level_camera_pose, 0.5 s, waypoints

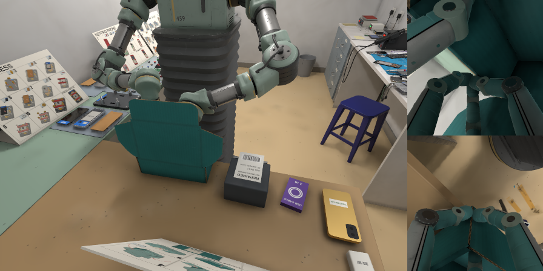R -199 527 668, -1 100 -4, 100 1 5, 5, tips 0 -12 143, 3 2 142, -14 7 144. L -234 475 569, -77 64 5, 60 74 -30, 0, tips 0 -1 139, 5 -8 145, -5 -7 145. Base. Camera 555, -3 61 79, 100 4 0
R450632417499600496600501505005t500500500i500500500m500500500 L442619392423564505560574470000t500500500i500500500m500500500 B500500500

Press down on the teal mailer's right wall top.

R450632417499600496600501505000t501504498i489497493m509498496 L442622393424564505560574470028t500486487i473522468m526522470
